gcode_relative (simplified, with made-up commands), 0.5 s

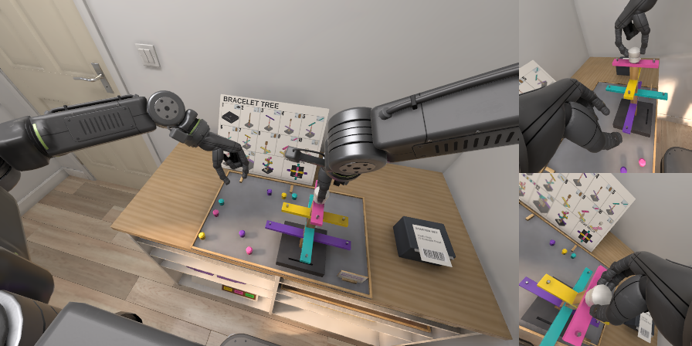R 435 -37 308, -17 2 -98, 98 -12 -17, 25, tips 12 20 104, 20 57 105, 5 58 105, -9 36 47, -18 35 42. L 435 162 299, -38 -32 -87, -64 77 -1, 17, tips 13 -19 105, 13 -61 106, 5 -36 62, -8 -34 56, -18 -33 50. Base. Camera 130 22 674, 65 17 -74, 26 -97 0

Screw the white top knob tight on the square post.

T1 G91 G1 X0.7 Y-0.1 Z-0.6 A0.4 B-0.1 C-1.3 S10.4
